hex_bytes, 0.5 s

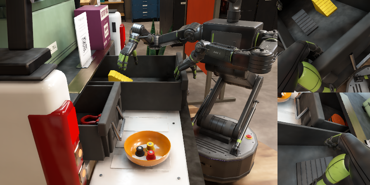R -65 498 1340, 0 100 0, -62 0 -78, 96, tips 15 -11 123, 21 104 125, 4 105 125, -13 106 122, -28 103 103. L 257 540 1255, 18 96 20, 92 -10 -37, 74, tips 15 -1 124, 21 -92 125, 4 -88 125, -12 -93 122, -27 -93 108. Camera 721, -1 45 89, 100 3 0

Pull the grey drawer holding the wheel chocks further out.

A279D761E55E88390A78880290C80C7FF6EF80780170480180170C80180970A83C7777F95AF82D7E67D59C78146B97D57FC85E7FE7F38617F680184D7F480483A810
